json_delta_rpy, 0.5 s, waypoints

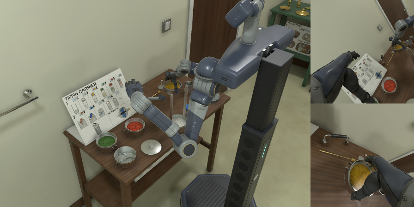R 529 -99 117, 0 0 -100, 94 -35 0, 96, tips 17 -12 122, 21 113 119, 4 113 123, -13 110 121, -28 102 103. L 371 362 359, 41 -29 -87, -71 50 -50, 96, tips 15 27 114, 21 -121 115, 4 -122 115, -12 -122 112, -28 -118 92. Base. Camera -497 1176 1255, 53 -58 -62, -74 -68 0

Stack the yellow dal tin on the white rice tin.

{"right": {"position": {"x": -27.9, "y": 25.5, "z": 117.0}, "rotation": {"roll": -0.2, "pitch": 0.4, "yaw": 7.1}, "grip": 0.99, "thumb": {"thumb_x": -7.5, "thumb_y": 15.8, "thumb_z": 1.0}, "index": {"index_x": -0.4, "index_y": -10.7, "index_z": 3.7}, "middle": {"middle_x": 1.0, "middle_y": -17.0, "middle_z": 3.0}, "ring": {"ring_x": 2.2, "ring_y": -9.1, "ring_z": 1.8}, "little": {"little_x": -0.7, "little_y": 3.0, "little_z": -2.0}}, "left": {"position": {"x": 0.2, "y": 0.1, "z": -0.3}, "thumb": {"thumb_x": -0.2, "thumb_y": 0.0, "thumb_z": -0.2}, "index": {"index_x": 0.1, "index_y": -0.3, "index_z": -0.3}, "middle": {"middle_x": 0.0, "middle_y": -0.1, "middle_z": 0.7}, "ring": {"ring_x": 0.1, "ring_y": 0.1, "ring_z": -0.7}, "little": {"little_x": 0.1, "little_y": 0.4, "little_z": 0.3}}, "base": {"forward": 0.0, "left": 0.1, "turn_left": 0.0}}
